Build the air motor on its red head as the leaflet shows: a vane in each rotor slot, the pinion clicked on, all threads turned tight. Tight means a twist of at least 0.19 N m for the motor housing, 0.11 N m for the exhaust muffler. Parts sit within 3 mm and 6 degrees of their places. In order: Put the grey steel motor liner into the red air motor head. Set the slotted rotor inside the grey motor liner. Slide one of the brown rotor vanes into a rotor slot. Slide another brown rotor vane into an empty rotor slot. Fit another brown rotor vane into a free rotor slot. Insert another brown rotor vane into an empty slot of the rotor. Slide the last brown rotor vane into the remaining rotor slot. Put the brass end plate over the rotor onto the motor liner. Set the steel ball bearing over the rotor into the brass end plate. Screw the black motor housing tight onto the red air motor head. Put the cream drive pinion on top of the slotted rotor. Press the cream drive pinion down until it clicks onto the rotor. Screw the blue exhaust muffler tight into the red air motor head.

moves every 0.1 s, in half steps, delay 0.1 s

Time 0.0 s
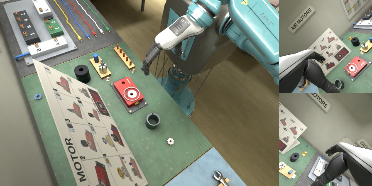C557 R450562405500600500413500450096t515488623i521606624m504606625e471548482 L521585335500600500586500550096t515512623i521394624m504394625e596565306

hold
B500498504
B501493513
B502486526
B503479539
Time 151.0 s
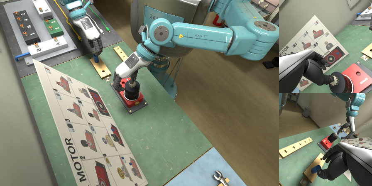C557 R458629392500600500565500424034t515522624i521571626m504571625e416614467 L495621340500600500582500558030t516476625i524431626m507431625e588573350

R496520498
R496528498
R496532498 Lt501499500
R499528499
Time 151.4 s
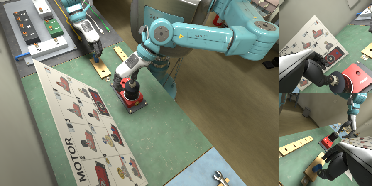C557 R457633391500600500565500424034t515522624i521571626m504571625e416615468 L495621340500600500582500558030t516475624i524431626m507431625e588573350

R500522500
R500518500
R499512499
Lt501499500
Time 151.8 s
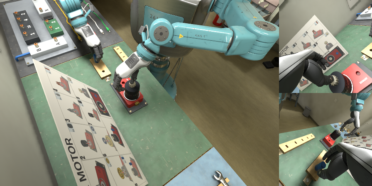C557 R457638391500600500565500424034t515522624i521571626m504571625e417617470 L495621340500600500582500558030t516475624i524431626m507431625e588573350

R500502500
hold
Lt500499500
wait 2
Rt500504500i500494500m500495500
hold
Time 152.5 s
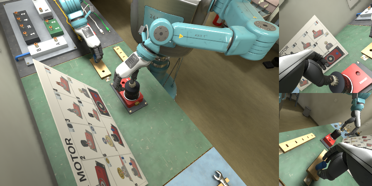C557 R457639391500600500565500424033t515523624i521571626m504571625e417617470 L495621340500600500582500558029t515475624i524431626m507431625e588573350

Rt500504500i500494500m500495500
Rt500504500i500494500m500495500
Ri500494500m500495500
Rt500504500i500494500m500495500
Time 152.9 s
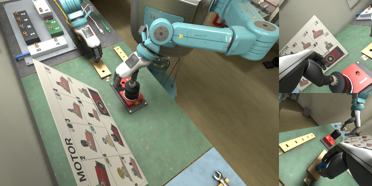C557 R457639391500600500565500424019t515528624i521562626m504563625e417617470 L495621340500600500582500558029t515475624i524431626m507431625e588573350

Rt500501500i500499500m500495500
Rt500499500m500495500
Rm500497500
Rt500507498i500493498m500499499
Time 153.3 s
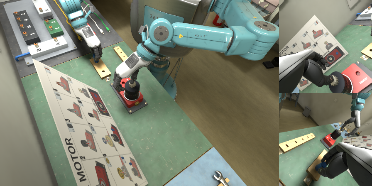C557 R457639391500600500565500424018t515527625i521561626m504559626e417617470 L495621340500600500582500558029t515475624i524431626m507431625e588573350

Rt501514497i500490497m500499498 Lt500498501
Rt501512498i500492498
R499492499t501512497i499492497m500497498 L504498499
R499474499m500496499 L511482495t500499500
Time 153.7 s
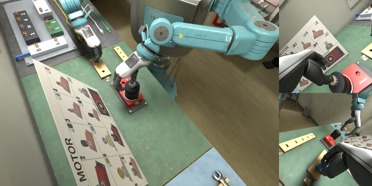C557 R457638391500600500565500424015t515530624i522559626m504560625e417617470 L495621340500600500582500558028t515474625i524431626m507431625e589573350

R506454494500506500500i499491497 L534468484
R514436486500518500500m500497499 L570468469t500501499
R536440465500534500500 L598478458e596492505
R564464436500554500500 L611490451
